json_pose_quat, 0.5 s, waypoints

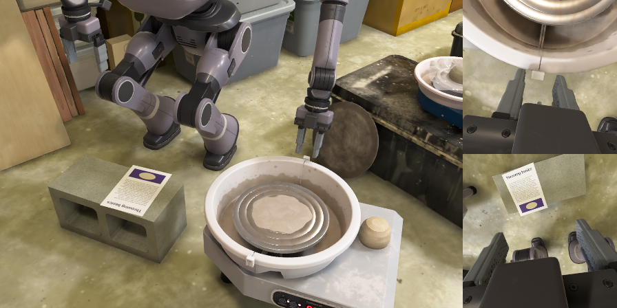R 468 45 646, 0 0 -100, 0 -100 0, 94. L 248 605 403, 32 2 -95, 5 -100 0, 39. Camera 1287 916 1216, -70 -37 -61, -47 88 0
{"right": {"position": [0.468, 0.045, 0.646], "rotation": [0.000, 1.000, 0.000, 0.000], "gripper": 0.094}, "left": {"position": [0.248, 0.605, 0.403], "rotation": [0.005, -0.987, -0.024, -0.162], "gripper": 0.039}}

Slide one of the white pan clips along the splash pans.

{"left": {"position": [0.252, 0.606, 0.397], "rotation": [0.004, -0.987, -0.024, -0.160], "gripper": 0.000}}
